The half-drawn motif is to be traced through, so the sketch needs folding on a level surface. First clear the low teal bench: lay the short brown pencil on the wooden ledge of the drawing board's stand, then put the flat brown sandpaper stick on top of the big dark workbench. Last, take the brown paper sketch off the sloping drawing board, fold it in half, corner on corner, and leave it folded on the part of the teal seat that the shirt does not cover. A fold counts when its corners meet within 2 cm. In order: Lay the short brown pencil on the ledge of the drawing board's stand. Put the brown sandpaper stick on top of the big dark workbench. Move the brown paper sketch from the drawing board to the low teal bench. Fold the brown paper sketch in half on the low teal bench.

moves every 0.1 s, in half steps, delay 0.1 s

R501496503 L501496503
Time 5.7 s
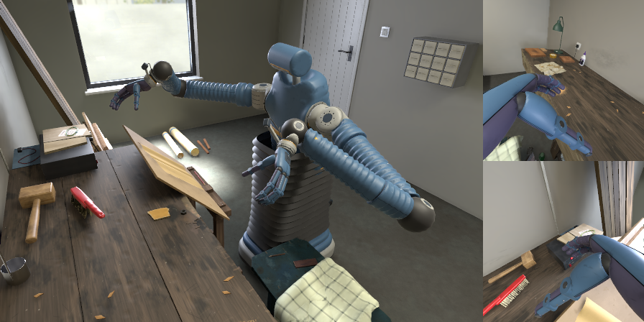C529 R370615574471564429410508543116t515473639i523611642m506611642r489611637e403633713 L508632449423559475467498595116t515527639i523389642m506389642r489389637e643661455

R501492503 L501492503
R503484504e498514486 L501482503e483514502
R503472504e499518479 L503472504e477518506
R503460504499500502500e500508478 L504462502499500502500e477508509
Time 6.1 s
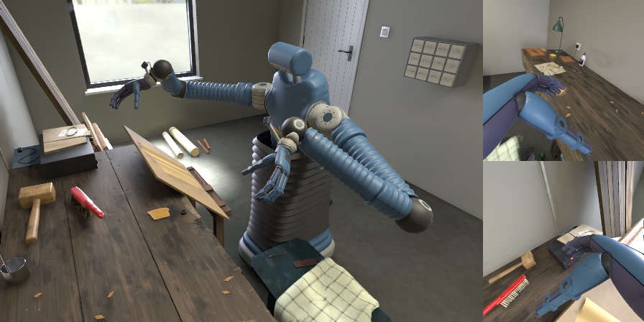C529 R370613574471564429410508543116t515473639i523611642m506611642r489611637e403633712 L508630449423559475468498595116t515527639i523389642m506389642r489389637e641662455

R503456504e502500479 L503458504e476500508
R501448503e503494477 L501448503e469496507
R502440501e503488472 L501438503e463492506
R501450503e504484479 L501448503e471488508
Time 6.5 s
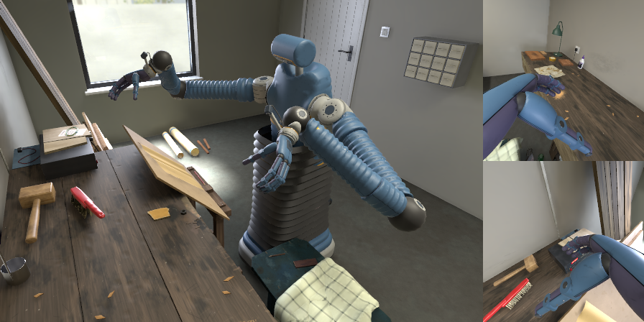C529 R370602575471564429410507543116t515473639i523611642m506611642r489611637e403633707 L508620449423559475468498595116t515527639i523389642m506389642r489388637e637662457

R502456501e506482485 L501456503e480484508
R501462503e506480489 L502460501e486482509
R501460503e506480488 L501458503e485482508
R501458503e506480488 L501458503e485480508
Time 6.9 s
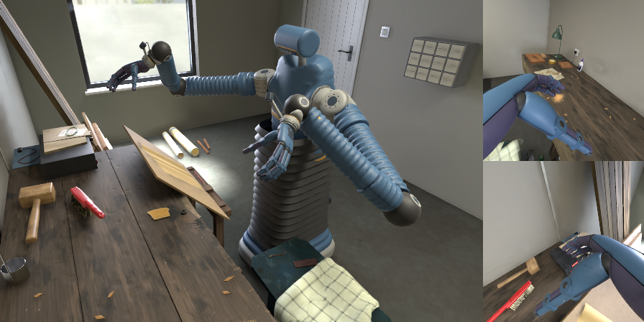C529 R371593575471564429410507543116t515473639i523611642m506611642r489612637e404628704 L508611449423559475468498595116t515527639i523389642m506389642r489388637e632658458

R500458500e506480485 L501456503e482480509
R499458502e506478488 L499458502e484480510
R501456503e506476488 L499456502e484478510
R501454503e505476487 L501454503e484478510
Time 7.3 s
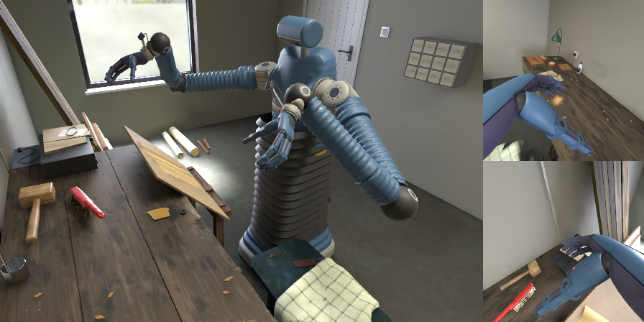C529 R370585574471564429410507543116t515473639i523611642m506611642r489612637e405623701 L508602449423559475468498595116t515527639i523389642m506389642r489388637e629653460

R502458501e505478487 L501458503e484480510
R501460503e506480485 L501458503e482480509
R501460503e505482487 L501460503e482480509
R501462503e505482487 L501460503e484482510
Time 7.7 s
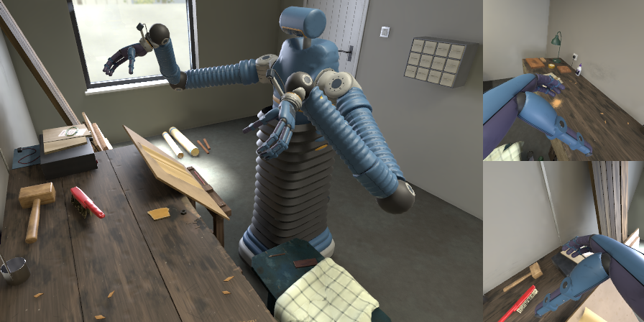C529 R370576574471564429410507543116t515473639i523611642m506611642r489612637e406618699 L508593449423559475468498595116t515527639i523389642m506389642r489388637e626648462

R502462501e506482485 L501460503e483482511
R501458503e507480483 L501456503e478480511
R499460502e507482483 L502458501e480482512
R499460502e506484480 L501460503e477484513
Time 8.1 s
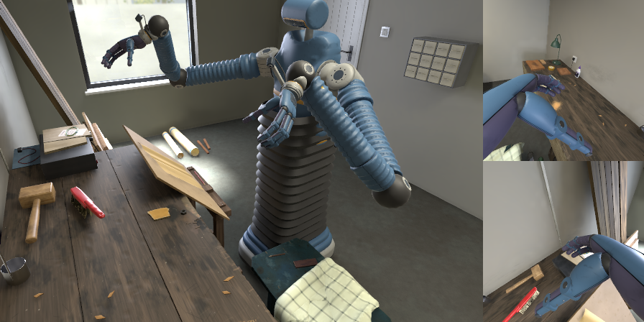C529 R370568574471564429410507543116t515473639i523611642m506611642r489612637e407613696 L508585449423559475468498595116t515527639i523389642m506389642r489388637e623644464

R502462501e507486479 L499460502e475486514
R501460503e508488475 L499460502e469488516
R501464503e509494473 L501464503e469494520
R501472503e511498474 L501472503e472498524
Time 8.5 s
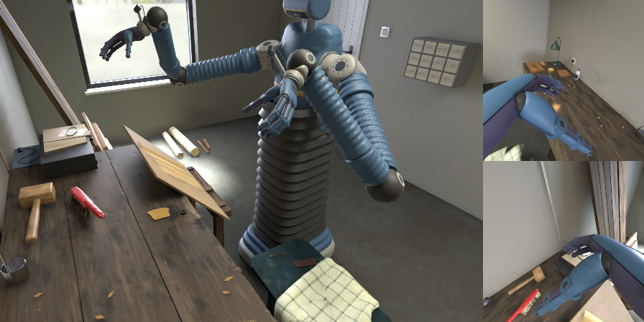C529 R370560574471564429410507543116t515473639i523611642m506611642r489612637e409609692 L508577449423559475468498595116t515527639i523389642m506389642r489388637e618641466

R501482503e510512472 L502480501e469510525
Re508520472 L501492503501500498500e468518517
Le478514507
hold
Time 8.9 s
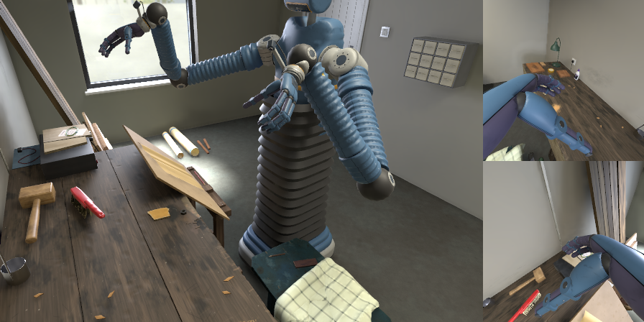C529 R370558574471564429410507543116t515473639i523611642m506611642r489612637e411611687 L507575449423560476468497595116t515527639i523389642m506389642r489388637e612642471

R501492503
hold
E503497
E517482
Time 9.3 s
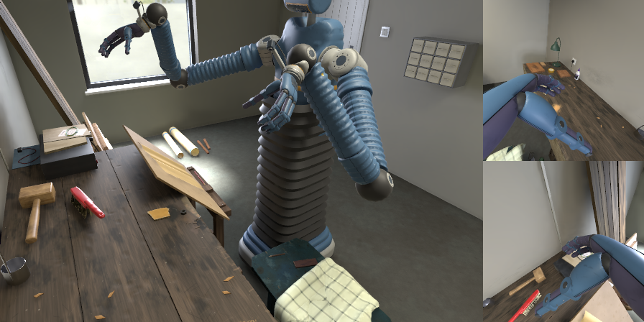C529 R370557574471564429410507543116t515473639i523611642m506611642r489612637e411611687 L508575449424560475468497595116t515527639i523389642m506389642r489388637e611643471

E537461
E549448
E542455
hold
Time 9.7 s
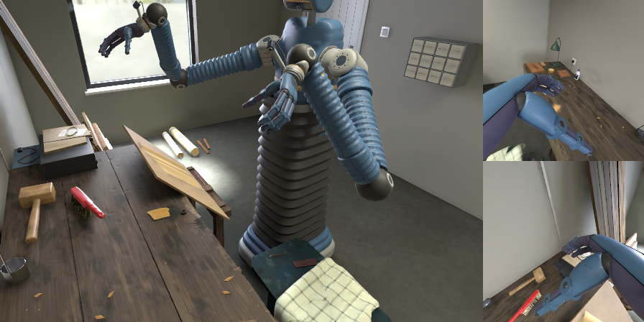C529 R370557574471564429410507543116t515473639i523611642m506611642r489612637e411611687 L507575449424560475468497595116t515527639i523389642m506389642r489388637e611643471

hold
hold
hold
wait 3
E510505
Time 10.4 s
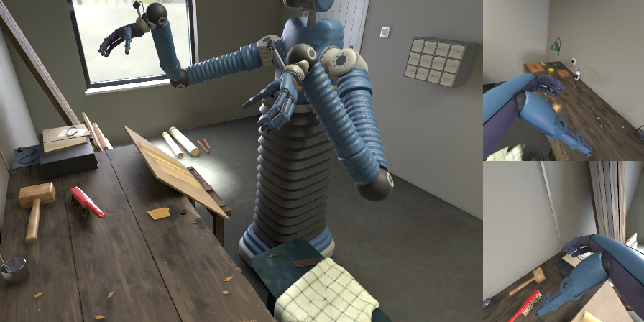C529 R370557574471564429410507543116t515473639i523611642m506611642r489612637e411611687 L507575449424560475468497595116t515527639i523389642m506389642r489388637e611643471

E534517
E568535
E600551
E620562
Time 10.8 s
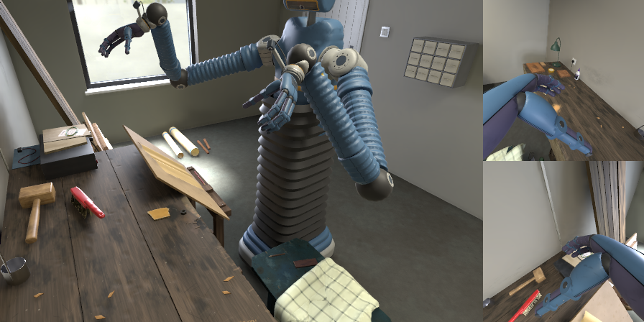C529 R370557574471564429410507543116t515473639i523611642m506611642r489612637e411611687 L507575449424560475468497595116t515527639i523389642m506389642r489388637e611643471

E625564
R502496503499500498500 E612558
E585544
hold
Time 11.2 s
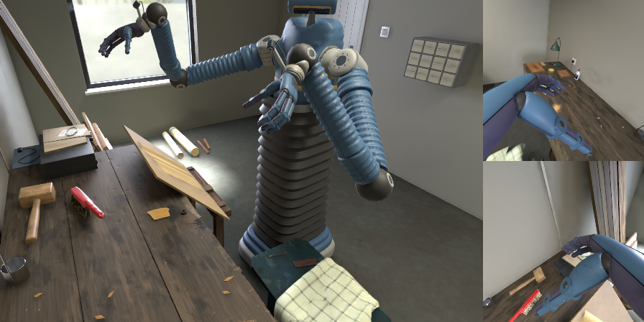C529 R370557574471564429410508543116t515473639i523611642m506611642r489612637e411611687 L508575449424560475468497595116t515527639i523389642m506389642r489388637e611643471

hold
hold
hold
hold
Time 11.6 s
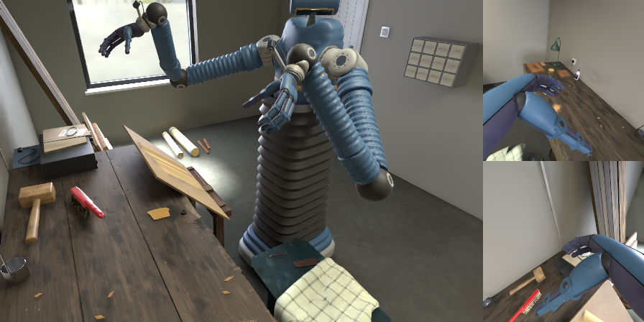C529 R370557574471564429410508543116t515473639i523611642m506611642r489612637e411611686 L508575449424560475468497595116t515527639i523389642m506389642r489388637e611643471

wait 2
E496496
E477479
E446452
E415426
E398411
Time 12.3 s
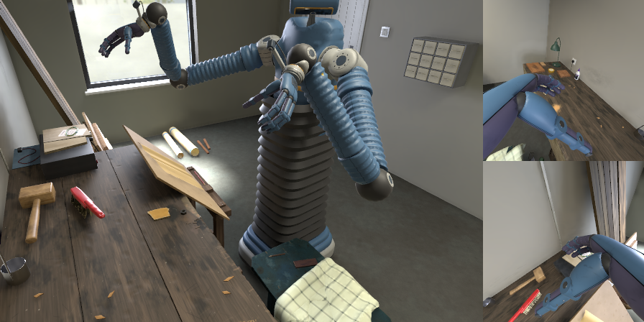C529 R370557574471564429410508543116t515473639i523611642m506611642r489612637e411611686 L508575449424560475468497595116t515527639i523389642m506389642r489388637e611643471

E403415
E428437
hold
hold
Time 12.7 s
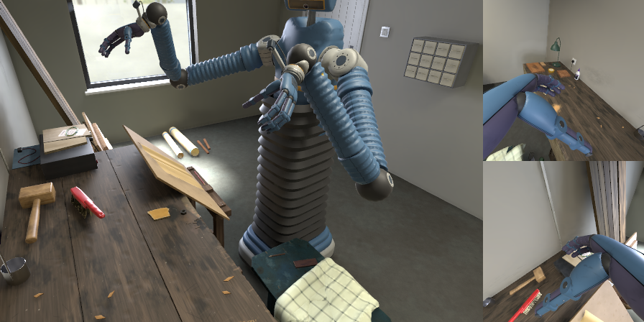C529 R370557574471564429410508543116t515473639i523611642m506611642r489612637e411611686 L507575449424560475468497595116t515527639i523389642m506389642r489388637e611643471

hold
hold
hold
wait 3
Lr500510501
